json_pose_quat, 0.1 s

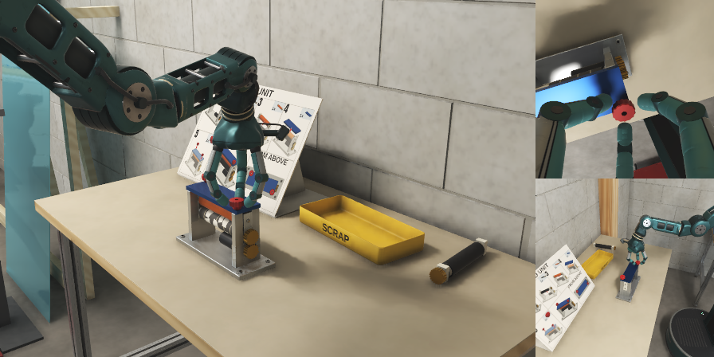R 612 6 152, -18 -9 -98, -87 -46 20, 34, tips 0 -25 152, 22 13 153, -22 13 152. Base. Camera -216 -612 552, 79 52 -33, 55 -83 0
{"arm": {"position": [0.612, 0.006, 0.152], "rotation": [0.083, 0.852, -0.514, -0.054], "gripper": 0.034, "thumb": [0.000, -0.025, 0.152], "index": [0.022, 0.013, 0.153], "middle": [-0.022, 0.013, 0.152]}, "base": [0.000, 0.000, 0.000]}

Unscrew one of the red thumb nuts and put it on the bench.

{"arm": {"position": [0.613, 0.007, 0.150], "rotation": [0.076, 0.764, -0.638, -0.062], "thumb": [0.000, -0.025, 0.153], "index": [0.022, 0.013, 0.152], "middle": [-0.022, 0.012, 0.152]}}
